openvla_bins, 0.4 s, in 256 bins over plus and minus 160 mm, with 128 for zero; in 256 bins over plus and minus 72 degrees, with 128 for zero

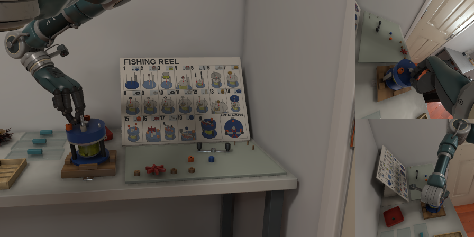R -266 1 860, 10 96 25, 86 3 -50, 3, tips 16 40 121, 21 58 126, 6 58 125, -10 40 66, -22 39 59. Base. Camera 361, 1 -97 -26

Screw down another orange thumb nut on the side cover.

129 129 127 136 214 150 3 127 126 129 128 128 128 127 124 130 128 128 128 128 128 128 128 128 128
